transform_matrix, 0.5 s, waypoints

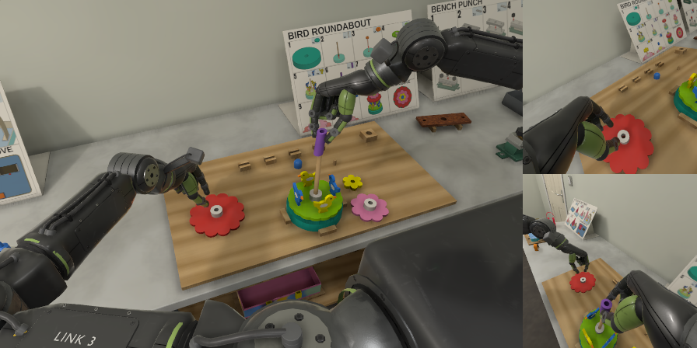R 450 -8 231, -22 39 -89, 87 50 0, 6, tips 15 31 124, 16 59 126, 7 45 65, -10 41 59, -21 41 53. L 515 233 80, -10 -36 -93, -96 26 0, 10, tips 15 -29 124, 15 -65 125, 6 -43 74, -10 -40 66, -21 -39 59. Base. Camera -38 265 641, 70 -21 -68, -32 -95 -4
right matrix: -0.448 0.866 -0.222 0.450 0.773 0.500 0.390 -0.008 0.448 0.003 -0.894 0.231; gripper: 0.006; thumb: 0.015 0.031 0.124; index: 0.016 0.059 0.126; middle: 0.007 0.045 0.065; ring: -0.010 0.041 0.059; little: -0.021 0.041 0.053
left matrix: -0.245 -0.965 -0.095 0.515 -0.895 0.263 -0.359 0.233 0.371 -0.003 -0.928 0.080; gripper: 0.010; thumb: 0.015 -0.029 0.124; index: 0.015 -0.065 0.125; middle: 0.006 -0.043 0.074; ring: -0.010 -0.040 0.066; little: -0.021 -0.039 0.059
base: 0.000 0.000 0.000

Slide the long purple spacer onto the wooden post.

right matrix: -0.449 0.866 -0.222 0.449 0.773 0.501 0.389 -0.008 0.448 0.003 -0.894 0.226; gripper: 0.000; thumb: 0.016 0.038 0.123; index: 0.017 0.053 0.124
left matrix: -0.245 -0.965 -0.095 0.515 -0.895 0.263 -0.359 0.233 0.372 -0.003 -0.928 0.080; gripper: 0.009; middle: 0.006 -0.043 0.073; ring: -0.010 -0.040 0.065; little: -0.021 -0.040 0.058
